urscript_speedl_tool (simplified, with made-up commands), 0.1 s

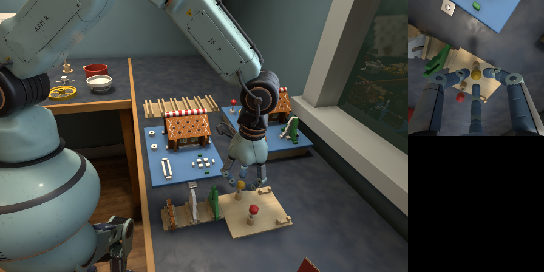R 123 457 444, 0 100 0, 96 0 27, 30, tips 0 -22 147, 20 12 146, -20 12 147. Base. Camera 532, 3 58 81, 100 -5 0

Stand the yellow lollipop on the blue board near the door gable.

speedl(in_tool([0.000, 0.000, 0.040, 0.00, 0.00, 0.00]), a=5)
rq_move(219)
set_thumb([0.000, 0.015, -0.010])
set_index([0.000, 0.000, 0.000])
set_middle([0.011, -0.006, -0.010])
set_base([0.000, 0.000, 0.00])
